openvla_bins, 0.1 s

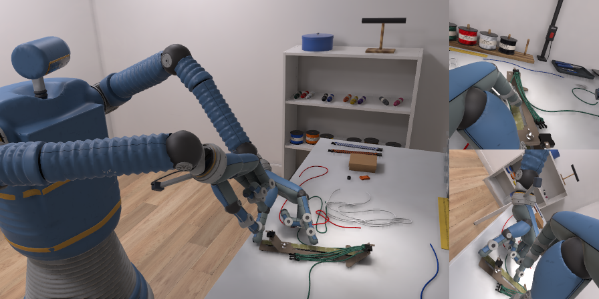R 83 167 1033, 52 81 27, 33 -48 81, 36, tips 26 32 197, 26 118 200, 11 69 119, -18 65 106. L 181 254 1170, -7 92 -39, -97 4 25, 96, tips 27 9 198, 27 -154 201, 11 -70 120, -18 -65 106. Camera 729, -4 -92 -39

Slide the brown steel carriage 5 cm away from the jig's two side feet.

128 128 128 128 128 128 59 128 128 128 128 128 128 128 128 128 128 128 128 132 128 127 128 128 128 159 128 128 128 128 128 128 128 128 128 128 128 128
